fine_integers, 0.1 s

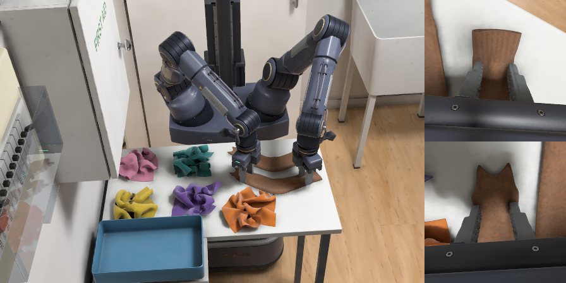R 446 41 894, 0 0 -100, -83 56 0, 38. L 474 232 894, 0 0 -100, 94 34 0, 33. Base. Camera 1709 -53 2169, -75 -1 -66, 3 100 -5
44572,4147,89408,-14747,27731,-4,3800,47385,23233,89413,18002,25735,-6,3257,0,0,0

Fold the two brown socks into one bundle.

44568,4115,89232,-14757,27756,1,3201,47377,23230,89238,18013,25739,-15,3239,15,6,0
